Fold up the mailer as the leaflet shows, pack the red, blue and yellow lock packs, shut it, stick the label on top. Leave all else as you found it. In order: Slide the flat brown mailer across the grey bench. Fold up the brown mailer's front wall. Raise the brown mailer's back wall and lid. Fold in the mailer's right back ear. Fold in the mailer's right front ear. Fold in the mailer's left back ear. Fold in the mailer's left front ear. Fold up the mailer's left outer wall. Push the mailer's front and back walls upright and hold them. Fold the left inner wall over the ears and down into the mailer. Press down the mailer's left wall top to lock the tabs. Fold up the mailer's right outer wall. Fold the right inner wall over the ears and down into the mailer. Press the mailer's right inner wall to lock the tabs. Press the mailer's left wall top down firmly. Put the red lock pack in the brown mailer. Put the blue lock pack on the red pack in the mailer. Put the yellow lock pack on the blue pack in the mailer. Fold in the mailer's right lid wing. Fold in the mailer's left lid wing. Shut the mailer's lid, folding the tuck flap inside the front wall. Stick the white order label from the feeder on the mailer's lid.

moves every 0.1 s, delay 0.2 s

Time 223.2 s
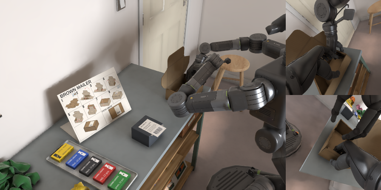C537 R580755626504600504439505421003t513539622i519557624m504557624r488558620l472557609e667693640 L585733608494599509545511411052t515487624i521420625m504420625r487419621l472417609e546716528

Rt507530484i502482492m501490494 L523503506503479501500
L520502505502483501500
L512501503501490500500
hold
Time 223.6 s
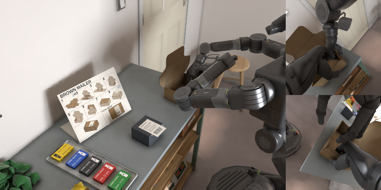C537 R581755626503600504439505421003t513539622i518557624m504557623r488557620l473556609e667693640 L592734610491599511565514425052t515487624i521420625m504420625r487419621l472417609e555719541

L500500499
Rt506530485l499500500
hold
hold
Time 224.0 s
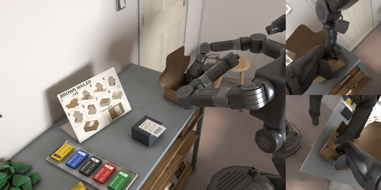C537 R580755626503600504439505421003t514539622i518557624m505557623r488557620l473556609e667693640 L593735610491599511567514427052t515487624i521420625m504420625r487419621l472417609e556719543

L500500499
R502499500
hold
L500499499
hold
